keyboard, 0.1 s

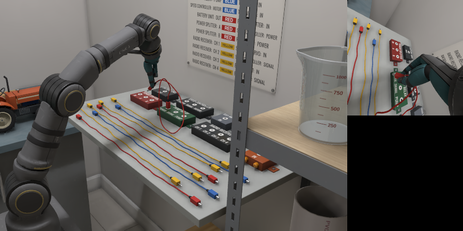R -69 381 1167, 5 99 -9, 10 8 99, 1, tips 11 30 105, 13 49 106, 5 37 54. Base. Camera 511, 0 39 92, 100 0 0

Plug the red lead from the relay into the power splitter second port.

> a9 w12 k1 e1 l3 x1
